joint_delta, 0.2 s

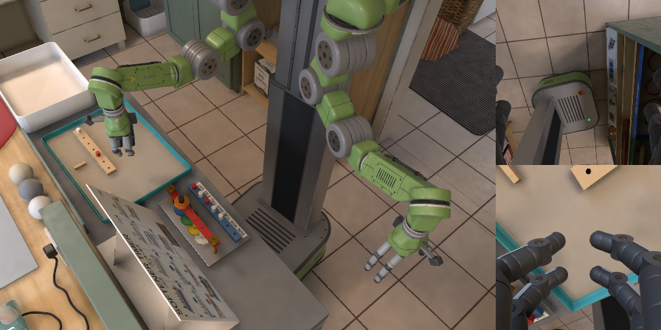R joints 7 -22 89 42 125 142 -112, 484 -240 123, -1 1 -100, -64 -77 -1, 21, tips 18 -19 147, 18 18 147, -18 18 147, -18 -19 147. L joints 65 -23 83 53 118 151 -144, 246 555 125, 0 0 -100, 96 -29 0, 126, tips 18 74 147, 18 -74 147, -18 -74 147, -18 74 147. Torso joints 788. Base. Camera 905 618 1135, -48 -42 -77, -68 73 2

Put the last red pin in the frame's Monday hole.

R580575436464533446457501t500500500i500500500m500500500r500500500 L500499500500499500500500
